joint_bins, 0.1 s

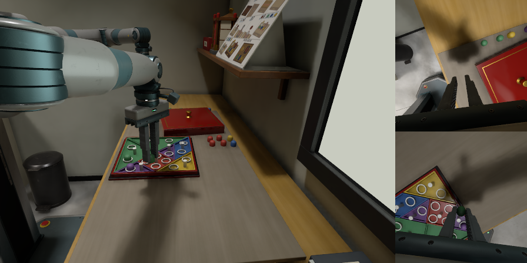R joints 93 42 -100 116 -91 82 -65, 538 -189 897, 0 -1 -100, -65 -76 0, 24. L joints 96 73 -90 124 -86 94 -50, 468 403 970, 0 1 -100, 98 -17 0, 22. Torso joints 674. Base. Camera 598 -800 1247, 12 91 -40, 99 -12 4

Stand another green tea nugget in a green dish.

127 117 129 131 127 129 142 42 128 128 128 128 128 128 128 44 128 128 128 128
